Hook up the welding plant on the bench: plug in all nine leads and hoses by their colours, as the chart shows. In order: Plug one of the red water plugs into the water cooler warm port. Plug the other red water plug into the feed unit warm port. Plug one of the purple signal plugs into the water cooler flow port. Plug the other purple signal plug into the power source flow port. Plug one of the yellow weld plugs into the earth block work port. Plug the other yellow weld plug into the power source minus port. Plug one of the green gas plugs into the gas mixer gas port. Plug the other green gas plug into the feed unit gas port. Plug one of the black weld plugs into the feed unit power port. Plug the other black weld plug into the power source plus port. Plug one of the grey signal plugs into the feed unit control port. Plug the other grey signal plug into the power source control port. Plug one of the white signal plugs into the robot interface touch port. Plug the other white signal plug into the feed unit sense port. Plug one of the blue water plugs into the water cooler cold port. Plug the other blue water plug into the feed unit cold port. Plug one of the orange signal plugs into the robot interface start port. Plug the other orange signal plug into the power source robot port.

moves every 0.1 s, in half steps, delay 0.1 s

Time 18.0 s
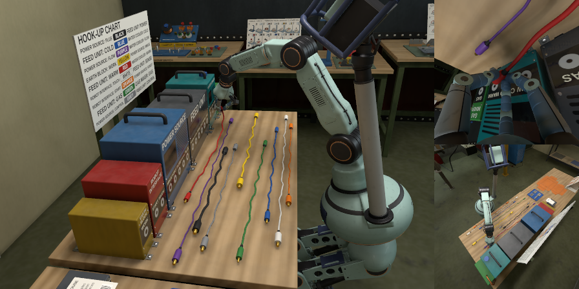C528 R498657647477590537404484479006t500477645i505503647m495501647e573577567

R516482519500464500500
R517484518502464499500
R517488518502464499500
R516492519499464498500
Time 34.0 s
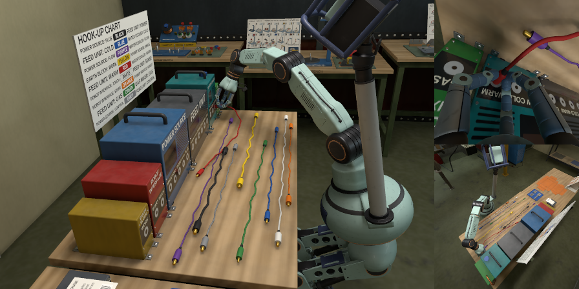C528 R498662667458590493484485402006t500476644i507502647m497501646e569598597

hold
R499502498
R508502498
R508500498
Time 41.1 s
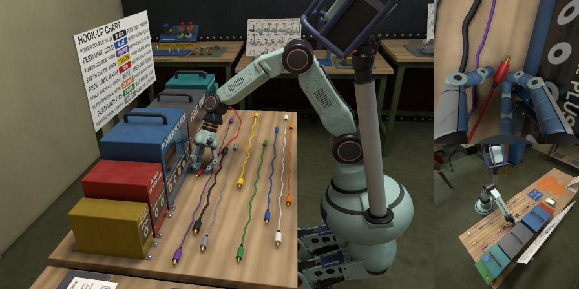C528 R477677541469586460410487541019t500467646i508505647m492505646e568576551

hold
Rt500504500i495497499m504498500
R498504501t500504500
R498502501t500504500m504498500
Rt500504500
Rt500504500i497499499
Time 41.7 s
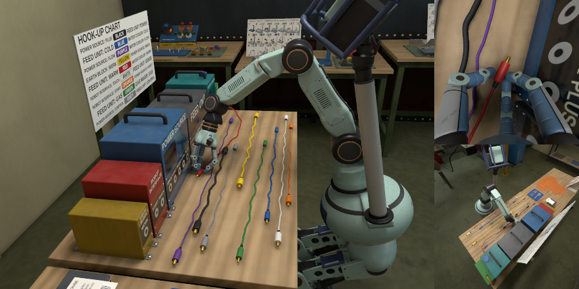C528 R477677541469587460410487541013t500471646i506503647m493503647e568576551

Rt500504500m503499499
Rt500499500
Rt500510497i484492490m516491490
R499498498t500521491i472485477m528485477
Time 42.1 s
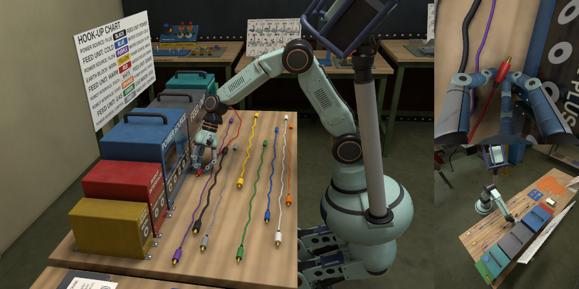C528 R477677541469587461410486541012t500473646i506502648m493503648e568576551

R500482500t500529485i465481465m535481465
R501460502500502500500t500522489i471485474m530484474
R506442515500510500500t500519491i473486478m527485478
R510434533500518500500
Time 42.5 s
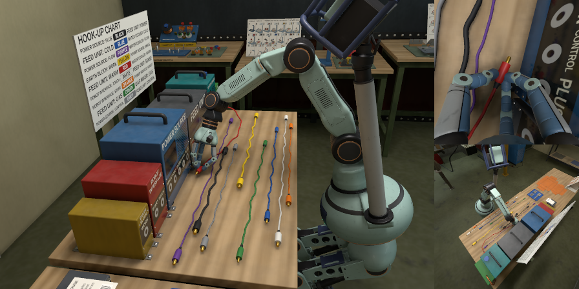C528 R478672542468587461411486543007t500476645i505501647m495502647e572574550

R519440552500526500500m527485478
R524452565500534500500
R526460568500536500500
R525462569500536500500t500520491i472485476m529484476
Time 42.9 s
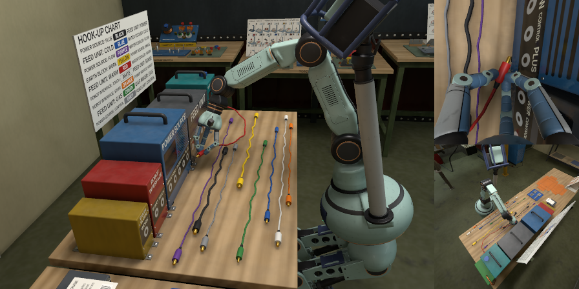C528 R482659554460586469422486561007t500476645i505501647m495502647e583569549

R524466567502536499500t500523489i469484472m531483472
R525470566502538499500t500525487i466482468m534481468
R525474566502538499500t500526486i465481466m535481466
R526480568502536499500
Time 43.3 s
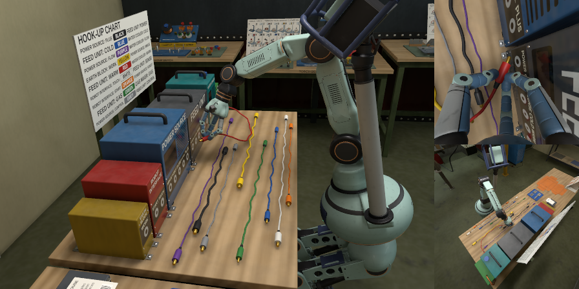C528 R487652570453586481442486580007t500476645i505501647m495502647e590566547

R525488566501536502500
R525496566501538502500
R525502566502538499500
R524508565502536499500
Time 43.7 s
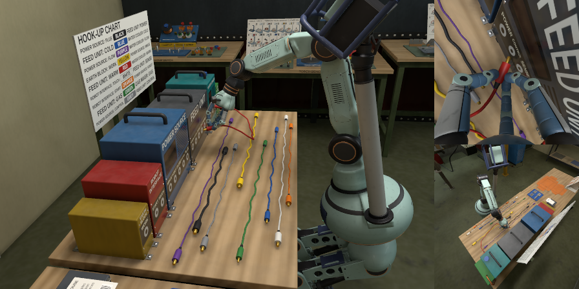C528 R492650585449586495467486593006t500476645i505501647m495502647e593565546

R524512565502536499500
R524516565502536499500
R524520565502536499500
R524522565502536499500
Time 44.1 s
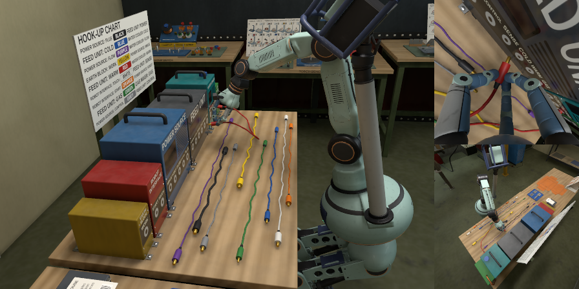C528 R497653600451587509494486599006t500476645i505501647m495502647e592566547

R515526556503534501500
R503532552503530501500
R487534533500516500500
R479530515
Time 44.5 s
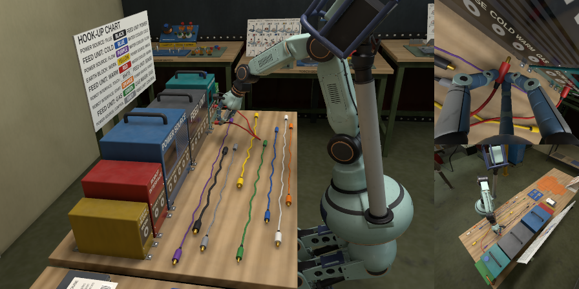C528 R500658611454586520515485598006t500476645i505501647m495502647e589567549

R484518505t500524488i467483469m533482469
Rt500518492i473486478m527485478
R499500498
hold
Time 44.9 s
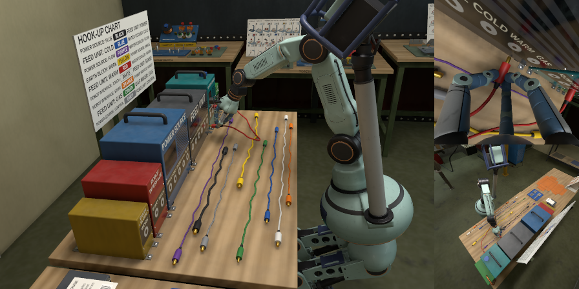C528 R497663613454586521517486597007t500476645i505501647m495502647e585568552

hold
hold
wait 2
R489498502500504500500
R479496503
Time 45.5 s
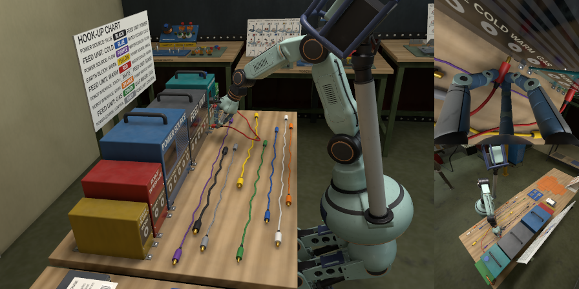C528 R496663613454586521518486597007t500476645i505501647m495502647e585569552

R476498503500502500500
R482500501
R488500503
R490500503
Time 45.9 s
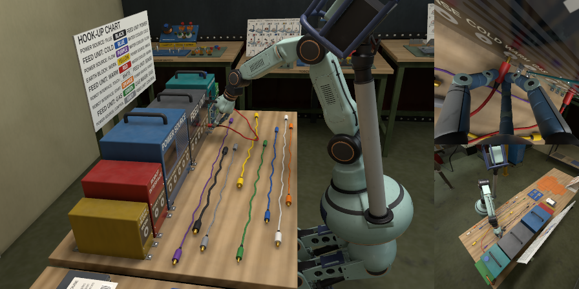C528 R492662614455586522519486597007t500476645i505501647m495502647e582570554

hold
Rt500506498i477494484m523493484
Rt500507497i475493482m525492482
Rt500495505i499506501m502506501
